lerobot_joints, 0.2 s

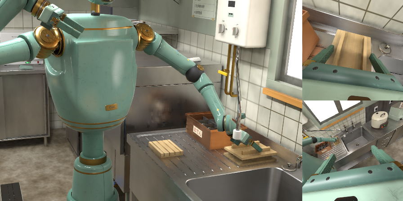R joints 36 75 17 132 -89 92 -22, 314 -255 1518, 51 70 -51, 79 -61 -4, 110. L joints 40 51 -77 60 34 -76 -37, 430 611 963, 22 77 -61, 96 -27 0, 110. Torso joints 564. Base. Camera 1472 -931 1656, -73 63 -26, 64 76 4
{"right_j1.pos": 35.9, "right_j2.pos": 75.3, "right_j3.pos": 17.3, "right_j4.pos": 131.6, "right_j5.pos": -88.9, "right_j6.pos": 91.9, "right_j7.pos": -21.5, "right_grip.pos": 100, "left_j1.pos": 39.5, "left_j2.pos": 51.0, "left_j3.pos": -77.4, "left_j4.pos": 60.4, "left_j5.pos": 34.3, "left_j6.pos": -75.6, "left_j7.pos": -37.0, "left_grip.pos": 100, "t1.pos": 564.1, "forward.pos": 0.0, "left.pos": 0.0, "turn_left.pos": 0.0}

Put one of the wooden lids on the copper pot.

{"right_j1.pos": 35.9, "right_j2.pos": 75.3, "right_j3.pos": 17.4, "right_j4.pos": 131.6, "right_j5.pos": -88.9, "right_j6.pos": 91.9, "right_j7.pos": -21.5, "right_grip.pos": 100, "left_j1.pos": 39.2, "left_j2.pos": 50.1, "left_j3.pos": -77.7, "left_j4.pos": 58.6, "left_j5.pos": 33.6, "left_j6.pos": -74.4, "left_j7.pos": -37.1, "left_grip.pos": 100, "t1.pos": 564.2, "forward.pos": 0.0, "left.pos": -0.1, "turn_left.pos": 0.0}
